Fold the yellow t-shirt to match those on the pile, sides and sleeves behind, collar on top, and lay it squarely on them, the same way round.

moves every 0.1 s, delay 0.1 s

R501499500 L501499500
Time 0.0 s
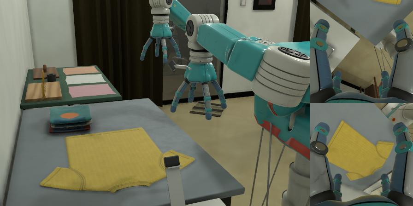C518 R508552557500600501523501403126t500427623i572500623m500572623r428500623e548531607 L534569459500600500477500597126t500573623i573500623m500427623r427500623e564533396

B499500496
B497500487
B495500473
R503497502 B493499460
R502498502 L501498502 B490498450
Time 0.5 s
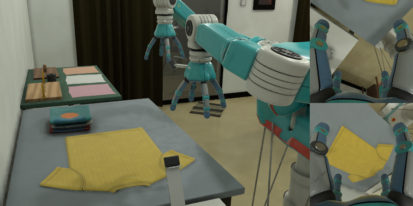C518 R513552563500600501518501402126t500427623i572500623m500572623r428500623e554531610 L534570464500600500482500598126t500573623i573500623m500427623r427500623e562533398

R501499501 B488497440
B487495430
B486494422
R501499500 L501499500 B486492415
L501499501 B486490410
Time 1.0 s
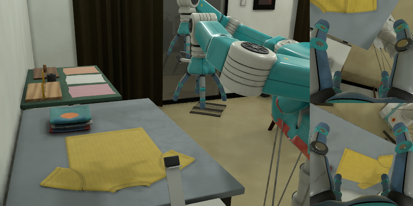C518 R537552584500600501498501400126t500427623i572500623m500572623r428500623e586531621 L538569484500600500503500600126t500573623i573500623m500427623r427500623e552533413

R500499501 B487488410
R501498500 B488486410
B491484416
B493482425
B496480441
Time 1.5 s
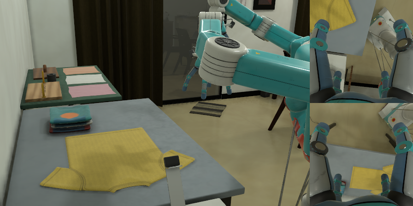C518 R570551604500600501473501404126t500427623i572500623m500572623r428500623e626531628 L546570506500600500527500596126t500573623i573500623m500427623r427500623e543533433

R499499499 B498477459
R498499499 L499499499 B500476477
B501475487
B501474488
B501474479
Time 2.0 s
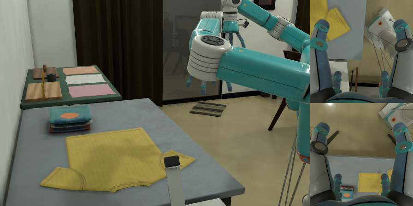C518 R583552610501600500463501407126t500427623i572500623m500572623r428500623e645531627 L548570515500600500538500593126t500573623i573500623m500427623r427500623e537533445

B501473467
R501499501 B501472459
B501470451
B501469444
B501467440
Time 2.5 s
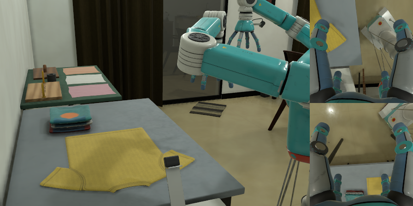C518 R604552618501600500448501415126t500427623i572500623m500572623r428500623e665531625 L553570530500600500553500585126t500573623i573500623m500427623r427500623e531533461

R501499500 L501499500 B501464438
R501499500 B502462436
B502459439
B501456445
B501453449
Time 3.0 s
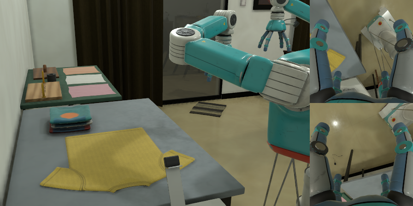C518 R641552624501600500425501434126t500427623i572500623m500572623r428500623e701531613 L567570555500600500576500565126t500573623i573500623m500427623r427500623e525533496

B501450454
B500448461
B499445467
B499443477
R499499500 B499441487
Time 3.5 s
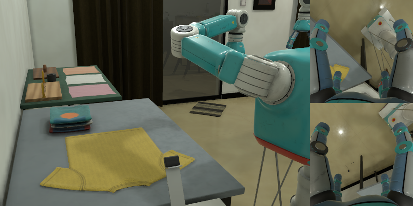C518 R670551622501600500412501453126t500427623i572500623m500572623r428500623e727531596 L582569572500600500589500546126t500573623i573500623m500427623r427500623e527533525

B498439497
L500498499 B497438507
B498438512
R500498498 B504438509
B515438515
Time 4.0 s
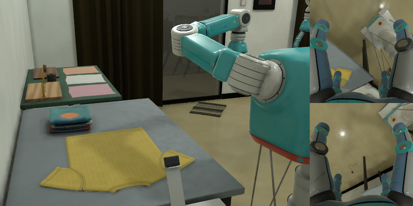C518 R675551621501600500409501458126t500427623i572500623m500572623r428500623e732531591 L585569577500600500591500541126t500573623i573500623m500427623r427500623e528533534

B525438520
B534439521
B542440522
B549441522
B555442522
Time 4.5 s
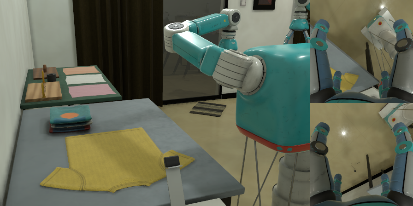C518 R668552640501600500409501459126t500427623i572500623m500572623r428500623e726531607 L577569596500600500591500540126t500573623i573500623m500427623r427500623e521533552

R499499501 B559443522
B561444523
L500499499 B562446523
B561447523
B557448523
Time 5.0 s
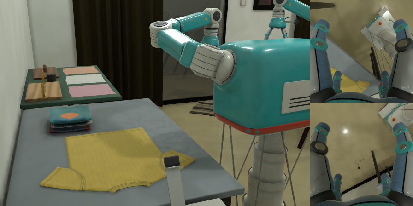C518 R653552673501600500409501459126t500427623i572500623m500572623r428500623e711531639 L563569629500600500592500540126t500573623i573500623m500427623r427500623e507533584

B552449523
B545449523
B537450524
B529451524
B519451524
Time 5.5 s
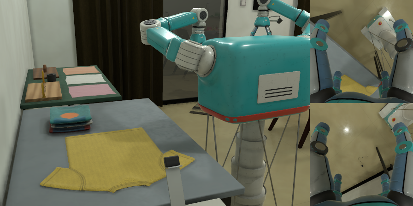C518 R643552698501600500409501459126t500427623i572500623m500572623r428500623e700531665 L552570654500600500592500540126t500573623i573500623m500427623r427500623e496533610

B508451524
B500451526
B497451529
L498499499 B496453517
B498454515
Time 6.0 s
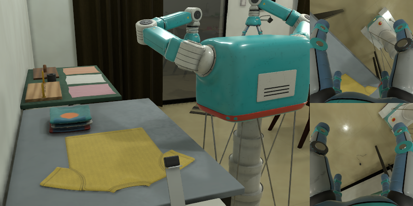C518 R633551703501600500411501454126t500427623i572500623m500572623r428500623e692531676 L545569654500600500589499546126t500573623i573500623m500427623r427500623e491533609

B499455528
R499498498 B500455545
B500456552
L500499500 B500457560
R500499500 B501459566
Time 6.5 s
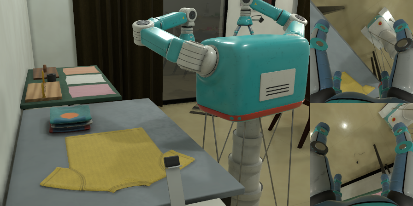C518 R620552708501600500416501445126t500427623i572500623m500572623r428500623e683531685 L537569651500600500584500554126t500573623i573500623m500427623r427500623e488533603

L499499498 B501462567
B502464577
B503467578
B504469581
R500499500 B504472590
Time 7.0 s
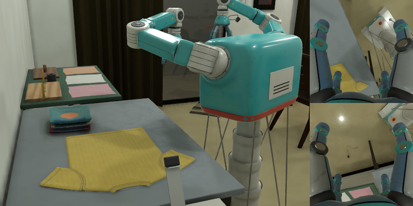C518 R589551713501600500430501428126t500427623i572500623m500572623r428500623e656531703 L521569638500600500570500571126t500573623i573500623m500427623r427500623e484533581

R498499499 L499499499 B505475592
R499499499 B506478592
B507481594
L500498499 B508485596
B509488596
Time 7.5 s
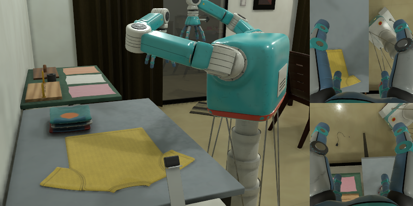C518 R546552707500600500455501411126t500427623i572500623m500572623r428500623e614531718 L504569616500600500546500589126t500573623i573500623m500427623r427500623e486533551

R500499499 B510491595
B510494593
B510497590
B511500585
B512504580
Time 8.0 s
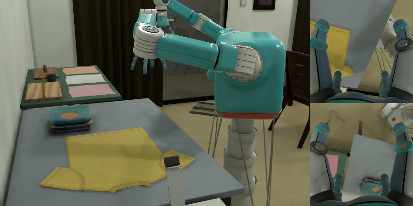C518 R504552688500600501486501401126t500427623i572500623m500572623r428500623e565531720 L493569587500600500515500599126t500573623i573500623m500427623r427500623e497533520

B512506576
B511509569
L501499500 B511512560
B511515550
B509517540
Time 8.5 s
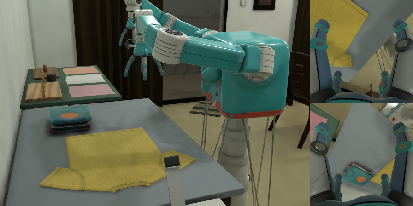C518 R471552659500600501516501401126t500427623i572500623m500572623r428500623e518531708 L490569560500600500485500599126t500573623i573500623m500427623r427500623e514533496

R501499500 B507519531
B505521525
R502498501 B503523519
B502524517
B501525516
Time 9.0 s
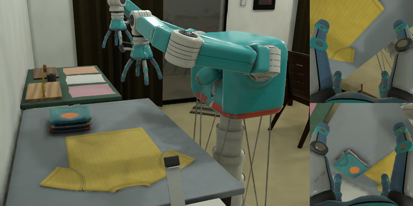C518 R455552640500600501531501405126t500427623i572500623m500572623r428500623e493531694 L489570545500600500469500595126t500573623i573500623m500427623r427500623e524533485

L501498501 B499526511
B499527509
hold
hold
hold
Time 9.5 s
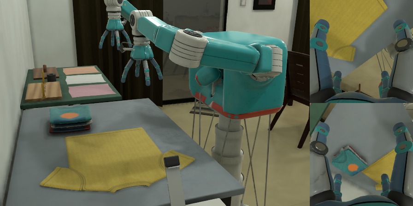C518 R452552636500600501534501406126t500427623i572500623m500572623r428500623e487531691 L490569542500600500467500594126t500573623i573500623m500427623r427500623e527533483

hold
hold
hold
Li501500500r499500500 B500500500
Li507500497r493500497
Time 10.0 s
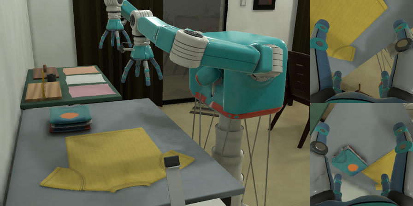C518 R453552636500600501534501406126t500427623i572500623m500572623r428500623e487531691 L490570542500600500466500594126t500573623i573500623m500427623r427500623e527533483

Li513500493r487500493
Li519500488r481500488
hold
Li512500491r488500491
Li507500494r493500494
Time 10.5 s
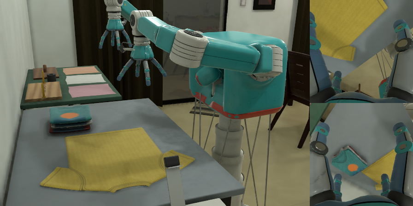C518 R453552636500600501534501406126t500427623i572500623m500572623r428500623e487531691 L490569542500600500466500594126t500573623i591500613m500427623r409500613e527533483

hold
hold
Ri501500499r499500499
Ri507500497r493500497
Ri512500494r488500494
Ri519500489r481500489
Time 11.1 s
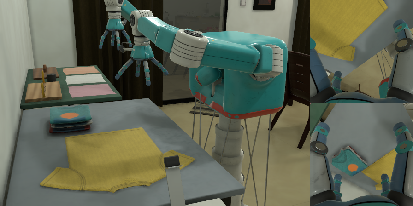C518 R453552636500600501534501406126t500427623i574500623m500572623r426500623e487531691 L490569542500600500466500594126t500573623i596500608m500427623r404500608e527533483

hold
Ri511500492r489500492
Ri508500494r492500494
hold
hold
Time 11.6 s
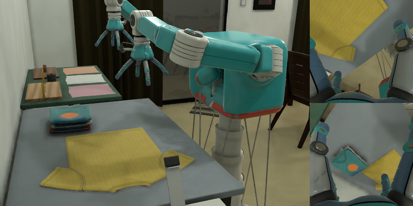C518 R453552636500600501534501406126t500427623i593500611m500572623r407500611e487531691 L490569542500600500466500594126t500573623i596500608m500427623r404500608e527533483

R504502495500498500500t500507500m500493500e501497500 L504501497500497500500t500492500m500508500
R507506488500495500500t500512500m500488500e501495499 L507504493500494500500t500488500m500512500e506496490
R508508483500493500500t500512500e499494497 L509505490500493500500t500488500m500512500e509492488
R508509482500492500500t500510499m500490499e498495495 L509505490500492500500t500491499m500511499e508495487
R509511481500491500500t500507500m500489500e498495495 L510507489500491500500t500493500m500511500
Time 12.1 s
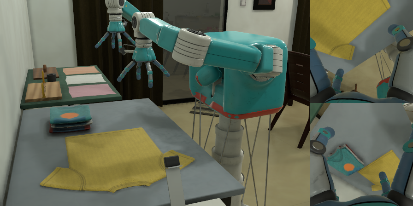C518 R455554631500600501540501408111t500438623i596500608m500562624r404500608e487529690 L492571540500600500460500592111t500562623i596500608m500438624r404500608e530532479

R510512479500491500500t500505500m500489500e497495493 L511509488500490500500t500495500m500511500
R510513477500490500500t500505500m500488500 L512509487500488500500t500495500m500512500
R511514476499489500500t500505500m500489500 L512509486500488500500t500494500m500512500
R511516475499488500500t500507500m500489500 L512510486500487500500t500493500m500512500
R511516474500487500500t500508500m500488500 L513511485500486500500t500492500m500512500
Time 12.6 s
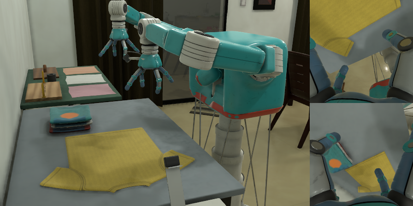C518 R460562620500600501556501417087t500447623i596500608m500547623r404500608e484528685 L498577533500600500442500582086t500553623i596500608m500454623r404500608e535533471

R512517473500486500500t500508500m500488500 L514512484500486500500t500492500m500512500
R512518473500486500500t500508500m500488500 L514513484500485500500t500492500m500512500
R512519473499486500500t500508500m500488500 L514513485500484500500t500491500m500505500
R512519473499485500500t500512500m500494500 L514513485500484500500t500488500m500506500
R512519474500485501500t500512500m500494500 L514513485500483500500t500488500m500503500
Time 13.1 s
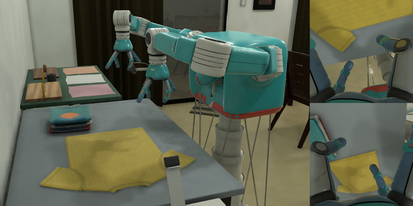C518 R466573605500600501576500435059t500459623i596500608m500531623r404500608e478533675 L505584524500600500421500562058t500541623i596500608m500469623r404500608e542536462

R512519475500484501500t500512500m500496500 L513514485500483500500t500497499m500506498
R511520475499484500500t500503499m500494498 L513514485500483500500t500488496i499500501m500520492r501500501
R511521476499484500500t500512495i498500502m500479491r502500502 L513514486500482500500t500497499i500500501m500503499r500500501
R510520477500483500500t500503499i499500500m500498499r501500500 L512515487499481500500t500488497i499500501m500513495r501500501
R510520478500483500500t500511497i499500501m500488495r501500501 L511515488500482500500t500501502i501500500m500490504r499500500
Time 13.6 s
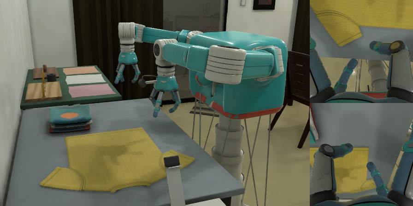C518 R472584591500600500592500461035t500472622i596500609m500521622r404500609e474540663 L512593516499600500405499533030t500526621i596500608m500483619r404500608e550540454

R510520480500483500500t500498502i501500499m500510504r499500499 L511515488500482499500
R509520481500483500500t500501500i501500499m500499500r499500499 L510514489500482500500
R508519482499484500500t500497503i502500498m500509504r498500498 L509514490500482500500
R508519484499484501500i502500498r498500498 L509514490500482500500
R507518486499484501500i503500497 L508514491500482500500
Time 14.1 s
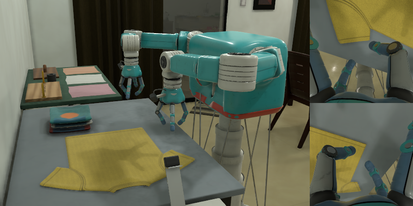C518 R477596580500600501600500493028t500477622i594500611m500518621r406500610e472547652 L518602510500600500400500498040t500527623i597500608m500474623r403500608e557543449

R506518487500484500500r497500497 L507514493500483500500
R505518489500484500500 L506513494499483500500
R505516490500485500500m500501500 L506512494500483500500
R505515491500486500500r498500498 L505512495500484500500
R504515492499486500500 L505512496500485500500
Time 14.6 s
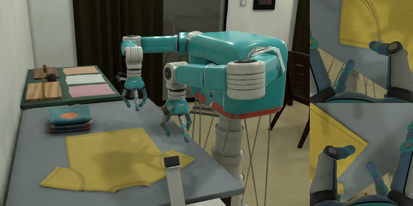C518 R480607573500600500597500523034t500476624i594500610m500523623r406500610e471553645 L521610506500600500406500465041t500527623i597500608m500473623r403500608e562547446

R503514494499486501500 L504511497500486500500
R503513496500487501500 L503510497500486500500
R503512496500488500500 L503509497500487500500
R502512497500489500500r498500498 L503509498499488500500
R502511498500490500500 L502508499499488500500
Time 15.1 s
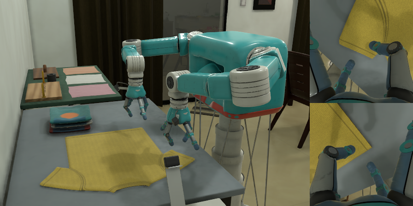C518 R481615569500600500588500547034t500476624i594500610m500524623r406500611e472558641 L523616504500600500420500441041t500527623i597500608m500473623r403500608e564551445

R502509499500490500500 L502508500500489500500
R501508499500491500500 L501507500500491500500
R501507499499492500500r498500498 L501506500500492500500
R501506500499493500500 L501505500500492500500
R501505501500494501500 L501504500500494501500
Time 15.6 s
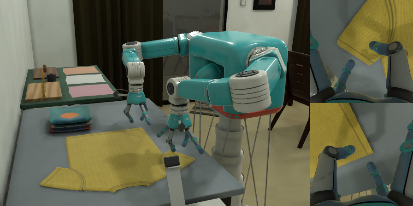C518 R482621568500600500578500562034t500476624i594500610m500524623r407500612e472561640 L523621503500600500433500426041t500527623i597500608m500473623r403500608e564555445

R501502500r498500498 L501501500500497501500
L501499500500499500500
Rr498500498
Rr498500498
hold
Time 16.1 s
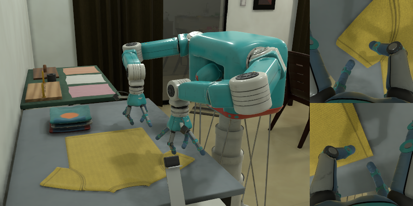C518 R482623568500600500575500566034t500476624i594500610m500524623r409500613e472561640 L523623503500600500438500422041t500527623i597500608m500473623r403500608e564556445

Rr497500497
L501498501
R501497501
L501498501
R501498500
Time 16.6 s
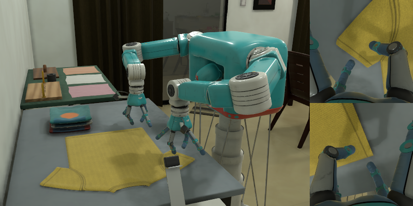C518 R482622568500600500575500566034t500476624i594500610m500524623r410500614e472561640 L523623503500600500437500422041t500527623i597500608m500473623r403500608e564556445

hold
hold
R501503500 L501502500
R500506500 L501506500
R500509500 L501509500
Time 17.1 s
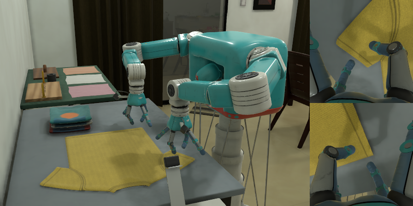C518 R482623568499600500575500566034t500476624i594500610m500524623r410500614e472562640 L523623503500600500437500422041t500527623i597500608m500473623r403500608e564556445

R500510499 L500510500
R500510499 L501509500500499500500
R500508500 L501507499
R501504501500500499500
L501500500
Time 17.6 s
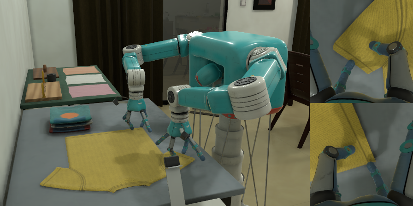C518 R482628568500600500575500566034t500476624i594500610m500524623r410500614e473565639 L523628503500600500438500421041t500527623i597500608m500473623r403500608e564559446

R500498500
hold
hold
hold
R501499500 L500499501
R501500500 L500501501
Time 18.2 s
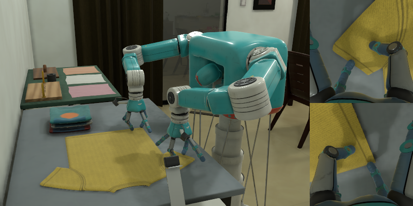C518 R482629568501600500575500566034t500476624i594500610m500524623r410500614e473565640 L523629503500600500438500421041t500527623i597500608m500473623r403500608e564559446

R501502500 L501502500
R501502501 L501502500
R501502501 L501501500
R501502500 L501501501
R501502500 L501502500
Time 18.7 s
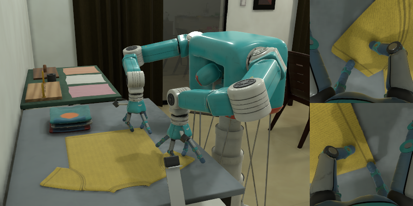C518 R482630568501600500575500566034t500476624i594500610m500524623r410500614e473566640 L523630503500600500438500421041t500527623i597500608m500473623r403500608e564560446

R501501500 L500502500
R501502500t500499500 L500501500
L501502500
hold
Rt500499500
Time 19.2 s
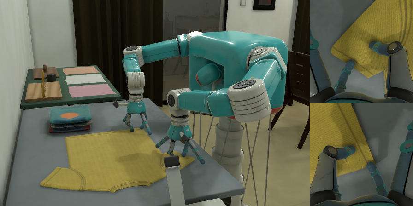C518 R482631568500600500575500566033t500477623i594500610m500524623r410500614e473566639 L523631503500600500438500422041t500527623i597500608m500473623r403500608e564561446

hold
Rt500498500 Lm500499501
hold
Rm500501501 Lt500501501
Lm500498501
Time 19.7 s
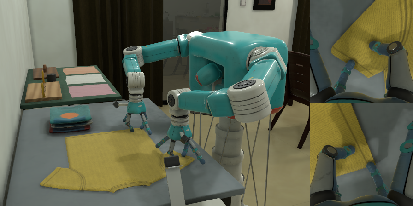C518 R482631568500600500575500566034t500476623i594500610m500523623r410500614e473566639 L523631503500600500438500422040t500527623i597500608m500473623r403500608e564561446

Rt500499501
Rt500501500i502500498m500497499r494500495
Rt500507498i500500499m500489496r495500496 Lt500495500m500504501
Rt500517492i498500501m500475487r498500498 Lm500504500
Rt500526485i497500503m500466476r502500501 Lt500495500m500505500
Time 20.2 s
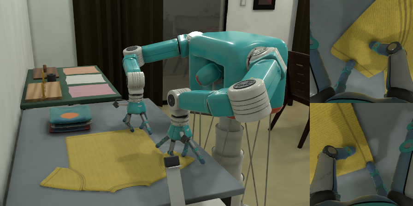C518 R482631568500600500575500566025t500479622i593500611m500518621r407500612e473566639 L523631503500600500438500422038t500525623i597500608m500474623r403500608e564561446

R501501501t500524484i496500503m500469476r505500504 L501501500t500495500m500505500
Rt500515490i496500503m500481486r505500504 L501501500t500495500m500504500
R500500500t500515491i496500503r506500504 Lt500495500m500504500
R500501500t500516490i495500503m500480485r506500504 Lt500495500m500504500
R501502500t500519488i497500502m500477483 L501502500t500496500m500504500
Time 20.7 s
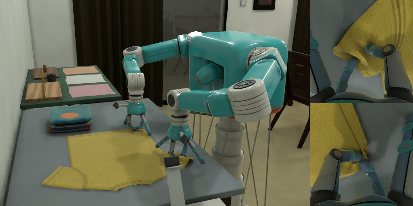C518 R482632568501600500575500566000t500491618i587500616m500503614r414500616e473567639 L523631503500600500438500422023t500518623i597500608m500481623r403500608e564561446

R501503501t500521487m500476482r505500503 Lt500496500
Rt500522486i497500502m500475481r505500503 Lt500496501m500503501
R501503500t500523485m500474479 Lt500496501m500503501
R501503501t500523484i498500501m500473478 Lt500496501m500503501
R501503501t500523483m500472477r502500501 Lt500496500m500504500
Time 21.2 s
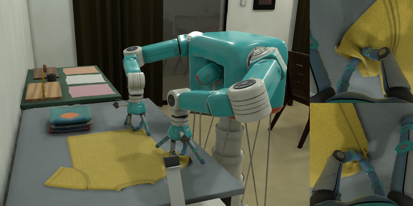C518 R482631568500600499575500566000t500492620i582500619m500504617r420500620e473567639 L523631503500600500438500422011t500510623i597500608m500486623r403500608e564561446

R501502500t500524482m500471475 Lt500495500m500504500
Rt500524481i499500501 Lt500496500m500504500
Ri498500501m500471474r501500500 Lt500496500m500504500
R500502500i498500501m500471473 Lt500500501m500504500
Ri501500499r502500501 Lt500493496i499500501m500510495r501500501
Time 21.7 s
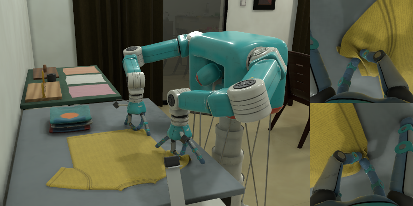C518 R482631568500600500575500566000t500492621i581500620m500504618r422500621e473567639 L523631503500600500438500422003t500505623i597500608m500489623r403500608e564561446

Ri500500499r503500501 L501502500t500482487i496500503m500526482r504500503
Ri499500500 Lt500473477i495500504m500536466r505500504
R501501501i497500501 Lt500471475i495500504m500538463r505500504
Ri495500502 Lt500472476i495500504m500537464r505500504
Li495500504m500537465r505500504
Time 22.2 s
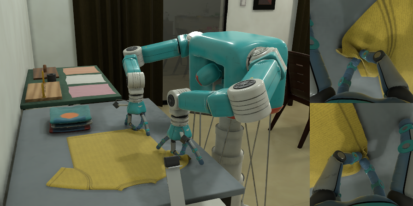C518 R482631568500600500575500566000t500492621i579500620m500504618r425500622e473567639 L523631503500600500438500421000t500504623i592500612m500491622r408500612e564561446

Li495500504r505500504
R500502500 Li494500504r506500504
L501502500i494500504r506500504
Li494500504r506500504
Li494500503r506500503
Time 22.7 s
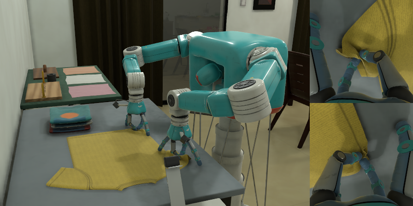C518 R482631568500600500575500566000t500492621i575500622m500504618r425500622e473567639 L523631503500600500438500421000t500504623i584500618m500491622r416500618e564561446

hold
hold
Li497500502r503500502
Li496500502r504500502
hold
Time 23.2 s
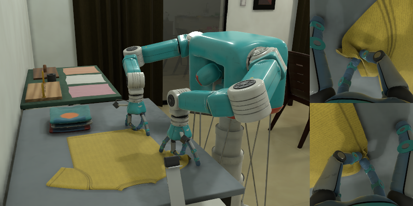C518 R482631568500600500575500566000t500492621i575500622m500504618r425500622e473567639 L523631503500600500438500421000t500504623i579500621m500491622r421500621e564561446

Li499500500r501500500
Li499500500r501500500
L501501500
R500501501
hold
